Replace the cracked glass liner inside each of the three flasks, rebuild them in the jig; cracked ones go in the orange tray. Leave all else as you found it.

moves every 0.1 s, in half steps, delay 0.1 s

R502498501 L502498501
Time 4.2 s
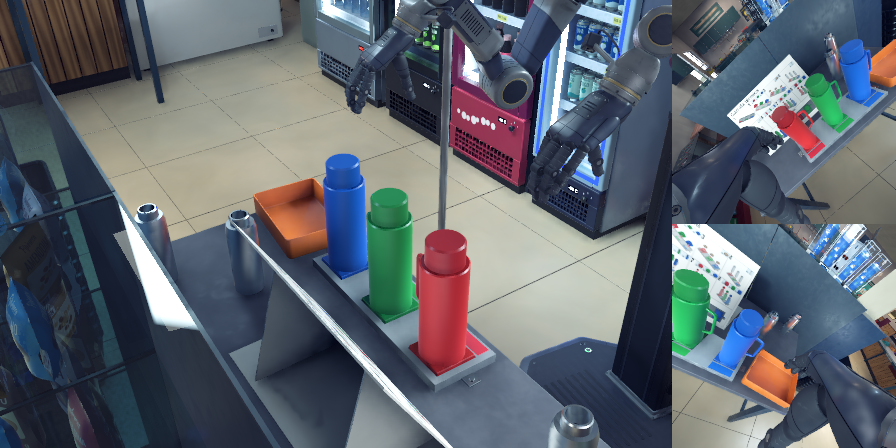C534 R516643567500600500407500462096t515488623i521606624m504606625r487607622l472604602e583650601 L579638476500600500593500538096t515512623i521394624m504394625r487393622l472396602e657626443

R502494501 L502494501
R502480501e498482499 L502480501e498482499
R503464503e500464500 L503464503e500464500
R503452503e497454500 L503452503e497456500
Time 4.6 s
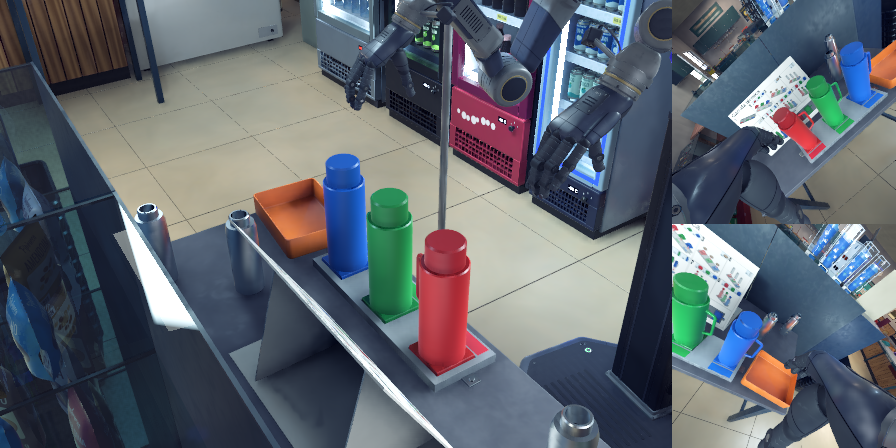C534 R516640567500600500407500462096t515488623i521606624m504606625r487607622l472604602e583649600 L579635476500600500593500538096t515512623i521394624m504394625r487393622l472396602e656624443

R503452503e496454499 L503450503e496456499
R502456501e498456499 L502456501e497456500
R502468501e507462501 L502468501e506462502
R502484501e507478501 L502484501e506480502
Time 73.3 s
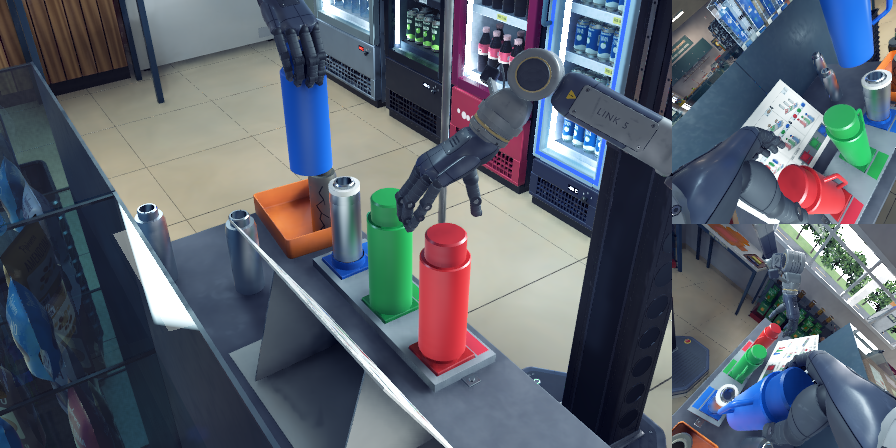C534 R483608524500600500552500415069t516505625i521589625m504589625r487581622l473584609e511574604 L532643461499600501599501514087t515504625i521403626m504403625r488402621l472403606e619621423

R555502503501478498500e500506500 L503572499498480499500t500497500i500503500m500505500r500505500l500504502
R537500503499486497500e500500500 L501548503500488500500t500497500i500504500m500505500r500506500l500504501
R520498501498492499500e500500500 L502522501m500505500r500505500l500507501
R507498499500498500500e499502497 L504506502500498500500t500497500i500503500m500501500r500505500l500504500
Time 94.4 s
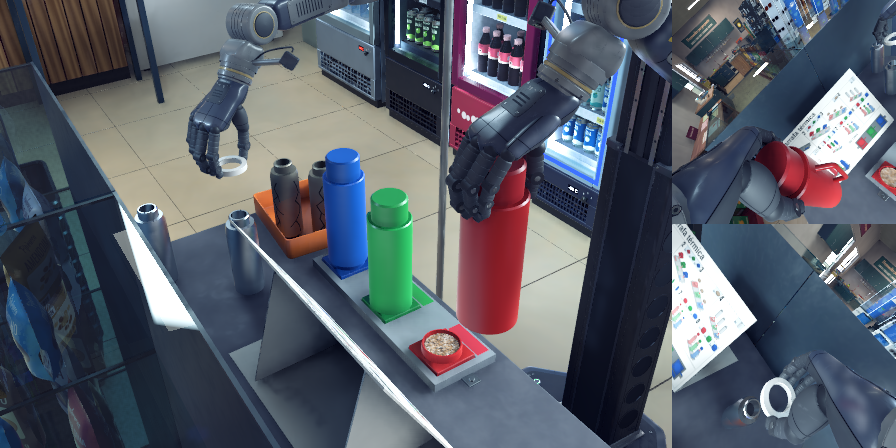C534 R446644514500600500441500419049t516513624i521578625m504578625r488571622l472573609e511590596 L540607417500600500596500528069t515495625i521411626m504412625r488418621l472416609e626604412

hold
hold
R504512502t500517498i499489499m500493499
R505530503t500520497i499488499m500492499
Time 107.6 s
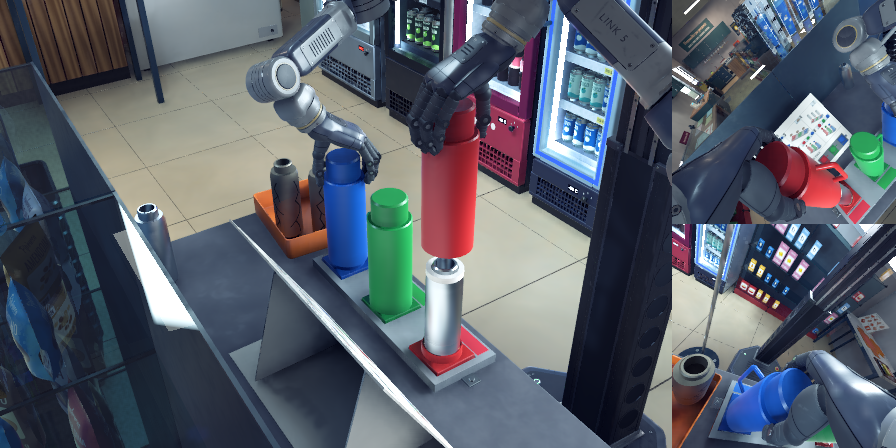C534 R495659525500600500596500526069t516503625i521588626m503588625r488583622l472584609e508592577 L533609459500600500596500527069t516496625i521411625m504412625r488418621l472416609e601598414

L501512503500496500500
L501526503500490500500t499482499
L503546504500484500500
L503566504500480500500
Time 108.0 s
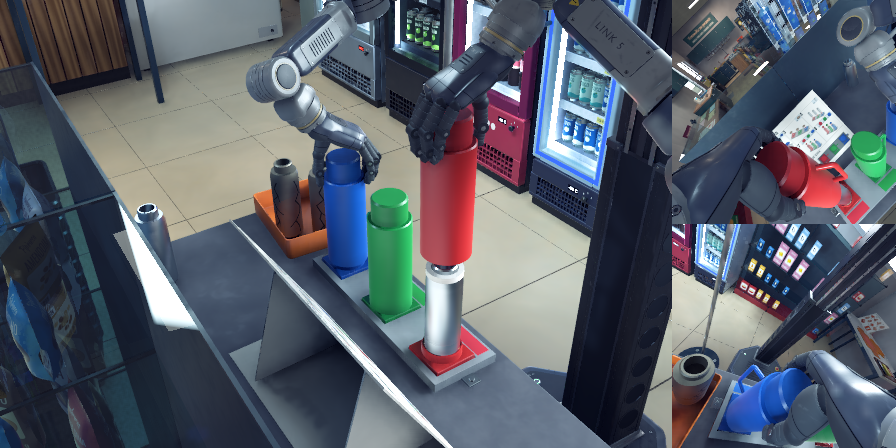C534 R495659524500600500596500527069t516503625i521588626m503588625r488582622l472584609e508592577 L532613460500600500594500533069t516495625i521411625m504412625r488418621l472416609e601600415

L502582501500476500500e516542517
L502592501500472500500e518544518
L502596501500470500500e515546523
L502594501500470500500e514546525
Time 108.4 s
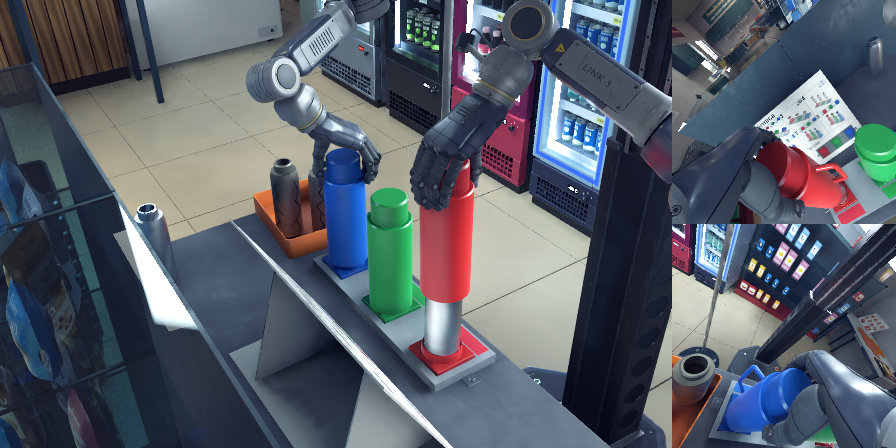C534 R495659524500600500596500527069t516503625i521588626m503588625r488582622l472584609e508592577 L532633460500600500586500551069t515495625i521411625m504412625r488418621l472416609e605609419

L502592501500472500500e513542527
L502582501499476502500e512536526
L504566502499480502500e507528521
Rt499517500m501493500 L504546500500486500500e503518517
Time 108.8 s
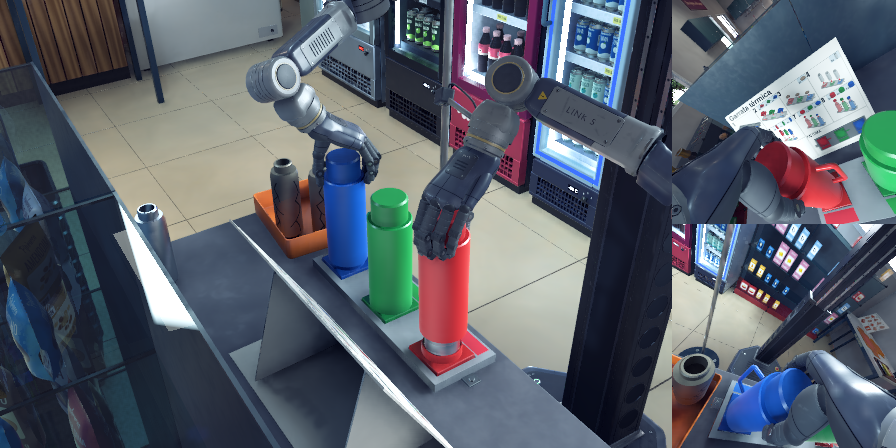C534 R495659525500600500596500527069t516503625i521588626m503588625r488582622l472584609e508592577 L532652460500600500574500567069t515495625i521411625m504412625r488418621l472416609e608619425

L502528501500490500500
L502516501500494500500
L502512501500496500500
L502510501
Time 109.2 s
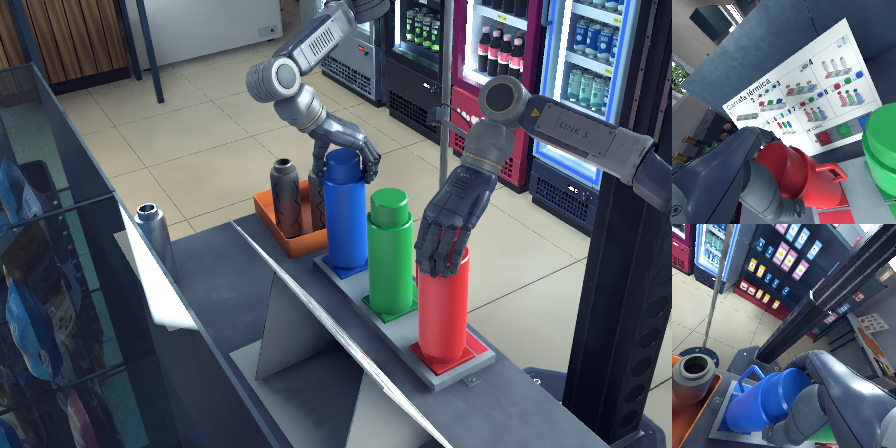C534 R495659525500600500596500526069t515503625i521588626m504587626r488582622l472584609e508592577 L532659460500600500569500572069t515495625i521411625m504412625r488418621l472416609e609622427

L502504501500498500500
hold
R502500501 Lt502482499
hold
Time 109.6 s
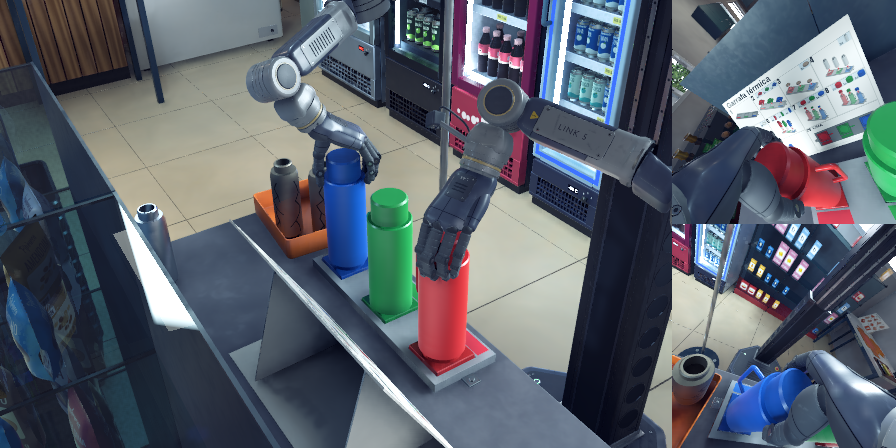C534 R495659525500600500596500526069t515503625i521588626m504587626r488582622l472584609e508592577 L532660460500600500568500573069t514495624i521411625m504412625r488418621l472416609e609623428

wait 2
Rt499523499i500487500m501492499 L502502501t503476499i499514500m500509499
R502500501500502500500t500524499m501491499 L502502501500504500500t503475498
R502500501500522500500t500525499i499486500 L504502502500524500500t504474498i499515499
R504500502500548500500i499486499 L503502499500548500500m501509499e537474467
R504500502500574500500e513518558 L503502499501574498500
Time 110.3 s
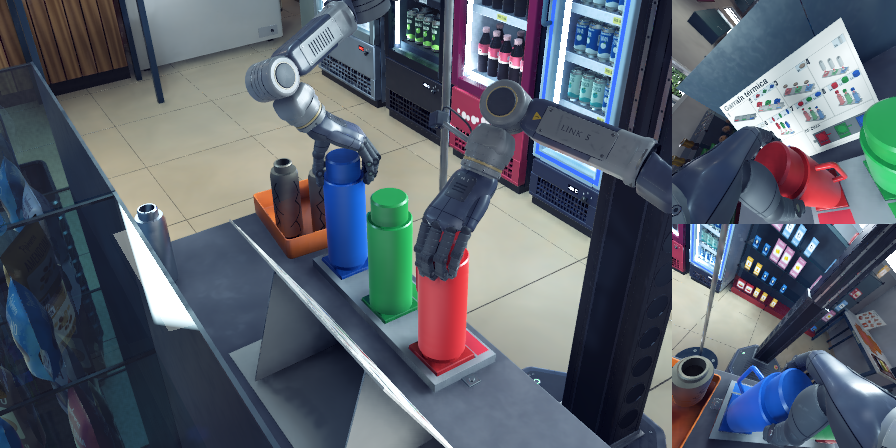C534 R495659525500600500598500520069t514503625i522587626m504587626r488582622l472584609e508593578 L532660460499600500574501567069t516495624i520411625m503412625r488418621l472416609e611622427

R502502501499594502500 L502502501501594498500t500474498i500515500
R502502501497602501500e531528590 L504504502500602500500e547414438
R502500501498600499500t503525499m500491499 L505504503500602500500
R501500503498586499500 L504504502501588498500
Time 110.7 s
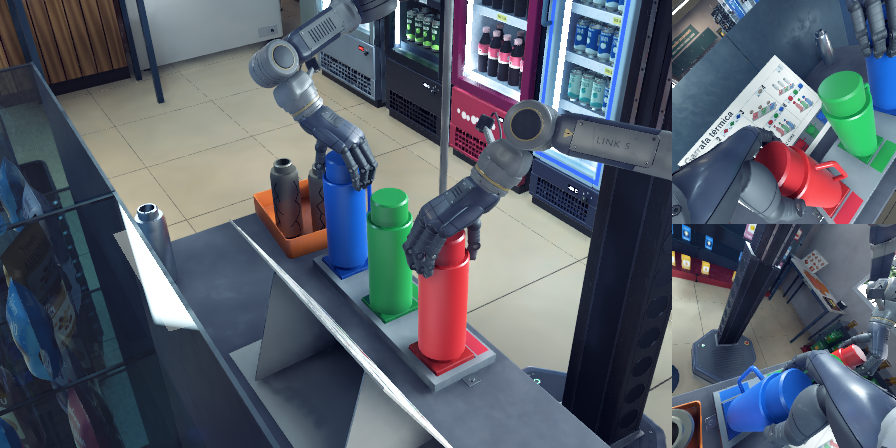C534 R495659524499600500589501455069t514503625i522587625m504587626r488582622l472584609e513598595 L532660460500600499600500508068t516495624i520411625m503412625r488418621l472416609e622608414

R501500503500570500500e537520559 L504502502503572499500
R501500503500564500500 L504502500503564499500
R502500501500564500500t504525499e535512547 L503504499500564500500
R501500503500564500500 L502502501500564500500t500475498
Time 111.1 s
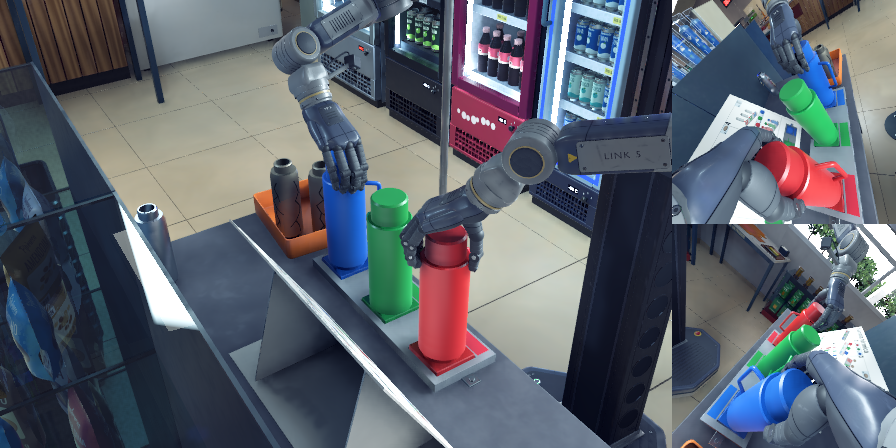C534 R495659524500600500550500413069t514503625i522587625m504587626r488582622l472584609e522603609 L532660460500600500588500452068t516495624i521411625m504412625r488418621l472416609e619589407

R503502504498564499500e534506540 L503502504500566500500e479542514
R503502504500570500500 L503502504500572500500e471554521
R504502502500576500500e542530523 L505502503501578498500
R504504502500582500500 L505502503501584498500
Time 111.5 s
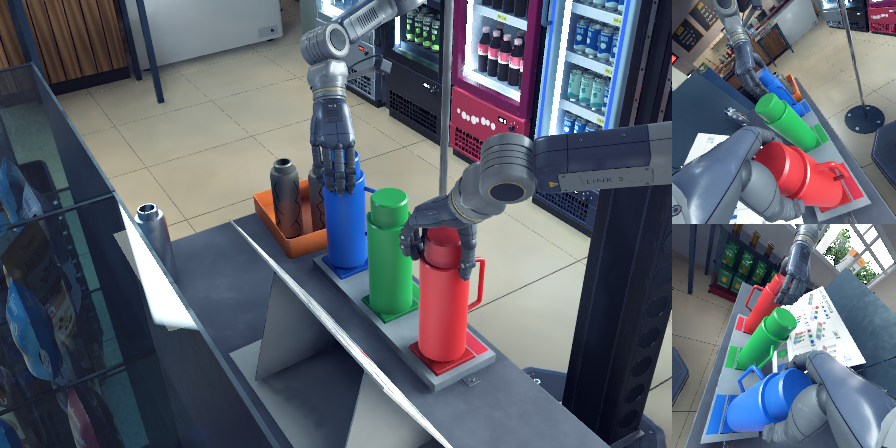C534 R495660524500600500501500400068t515504625i522588625m504587626r488582622l472584609e529603618 L532660459499600500553500415068t515495624i521411625m504412625r488418621l472416609e615595409

R503504504500586500500e540550500 L504502502498586499500
R503504504500586500500 L504502502498588499500
R502504501501592498500 L504502502498594499500e408482536
R502504501501600498500 L504502500500600500500
